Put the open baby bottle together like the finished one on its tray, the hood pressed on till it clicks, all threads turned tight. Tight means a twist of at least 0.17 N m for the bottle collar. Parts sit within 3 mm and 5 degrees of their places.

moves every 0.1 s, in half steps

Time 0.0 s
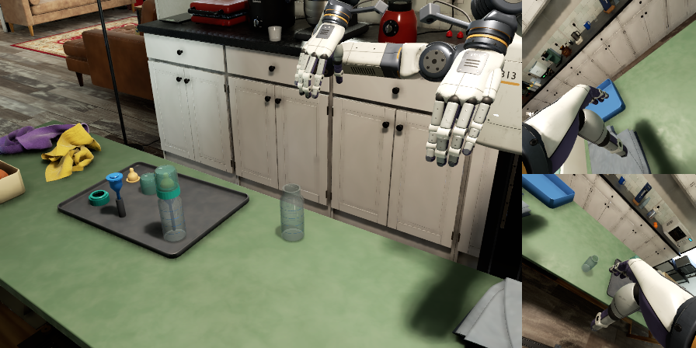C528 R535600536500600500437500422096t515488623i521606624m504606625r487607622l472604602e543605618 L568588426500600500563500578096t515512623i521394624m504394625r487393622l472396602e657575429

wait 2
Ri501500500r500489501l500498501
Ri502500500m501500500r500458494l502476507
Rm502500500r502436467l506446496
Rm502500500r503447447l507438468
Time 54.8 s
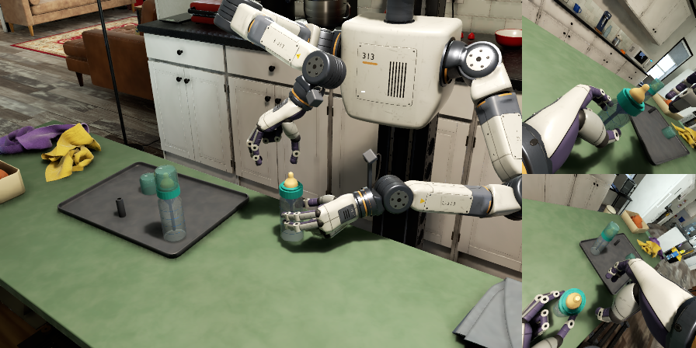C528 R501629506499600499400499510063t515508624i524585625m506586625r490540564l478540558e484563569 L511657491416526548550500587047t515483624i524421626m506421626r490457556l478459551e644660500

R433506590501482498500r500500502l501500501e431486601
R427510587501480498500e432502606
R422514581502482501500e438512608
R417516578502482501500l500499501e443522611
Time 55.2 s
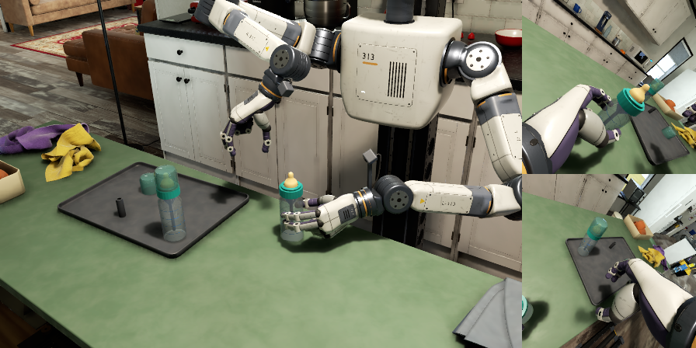C528 R485632525500600499400500496063t515508624i524585625m506586625r490540566l479540559e470562592 L511657491416526548550500587047t515483624i524421626m506421626r490457556l478459551e644660500

R414518571500482500500e446540615
R412522566500482500500e454546615
R408524561502482501500e467544614
R406524557502482501500e478544611
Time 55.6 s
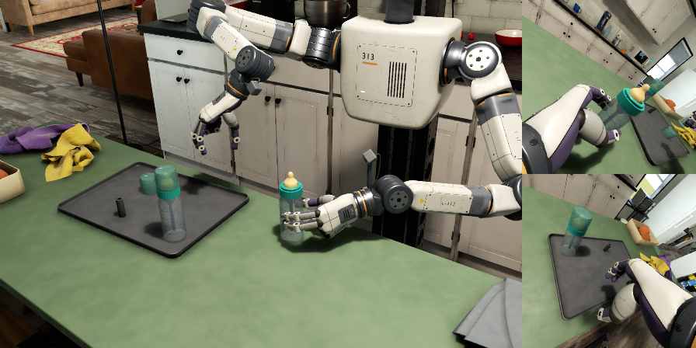C528 R465636539500600500402500482062t515508624i524585625m506586625r490540566l479539560e461571617 L511657491416526548550500587047t515483624i524421626m506421626r490457556l478459551e644660500

R405526552500480500500
R402528545500480500500e490566595
R398530543501482503500
R397530537499482502500
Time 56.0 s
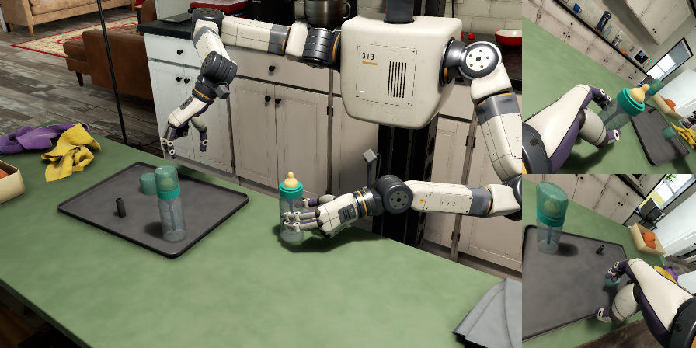C528 R444643548500600500405500468062t515508624i524585625m506586625r490540566l479539560e459583638 L511657491416526548550500587047t515483624i524421626m506421626r490457556l478459551e644660500

R397532530499482502500 Lm500519494
R398534524500482500500
R411532515500484500500
R424532509499486502500
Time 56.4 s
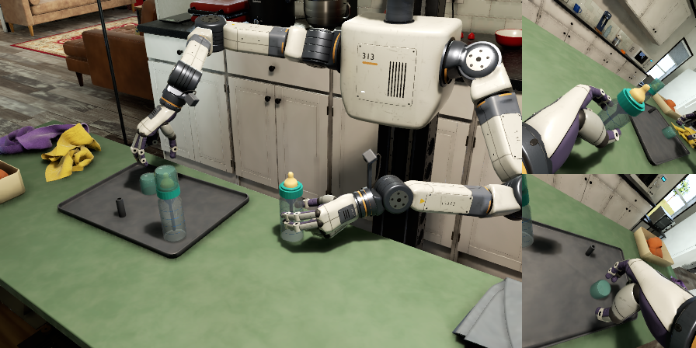C528 R424650553500600500410500456062t515508624i524585625m506586625r490540566l479539560e460590646 L511657491416526548550500587047t515483624i524422626m506421626r490457556l478459551e644660500

R448532503499490502500
R469526500499494502500
R487514499
hold
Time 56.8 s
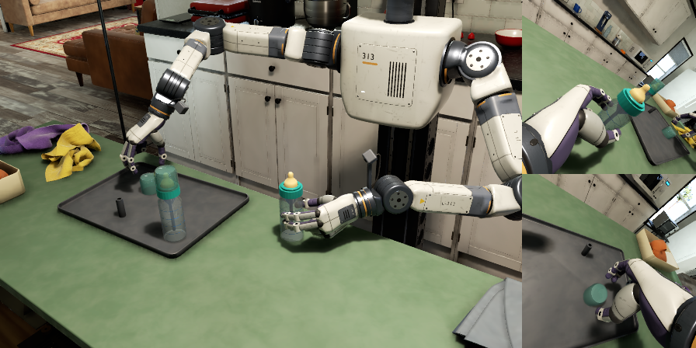C528 R418654554500600499412499453062t515508624i524585625m506586625r490540566l479539560e459592646 L511657491416526548550500587047t515483624i524422626m506421626r490457556l478459551e644660500

hold
R500518496501498498500
R495536492503496499500
R497548493
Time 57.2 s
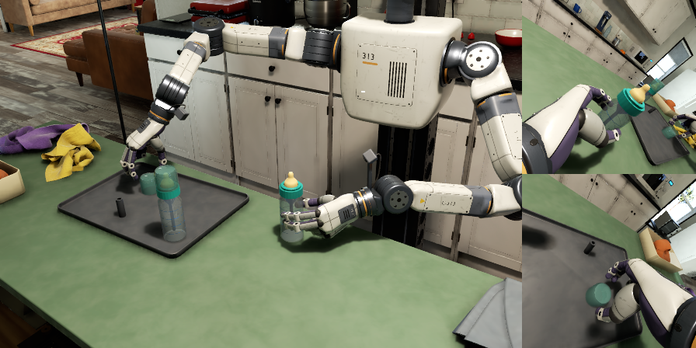C528 R417659553500600501413500451062t515508624i524585625m506586625r490540566l479539560e459592644 L511657491416526548550500587047t515483624i524422626m506421626r490457556l478459551e644660500

R499546497500500500500
R500538500
R500530500
R500518500
